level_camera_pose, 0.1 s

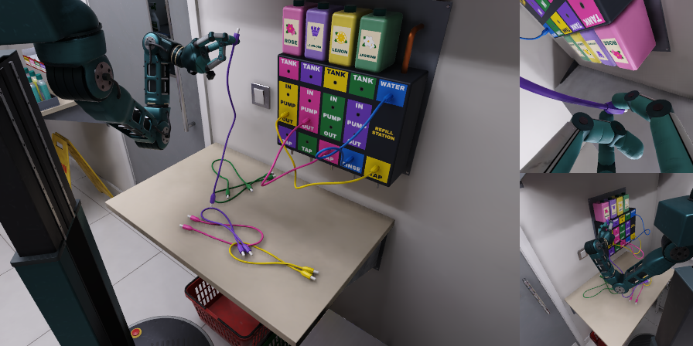R -79 270 1037, 94 -32 -14, -22 -85 48, 23, tips 0 30 106, 15 8 152, -11 6 149. Base. Camera 1713, -1 56 83, 100 2 0
R480567509594468486478415548023t500500500i500500500m500500500 B500500500

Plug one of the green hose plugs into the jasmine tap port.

R480567509594468486478415548008t500500499i478488485m521488484
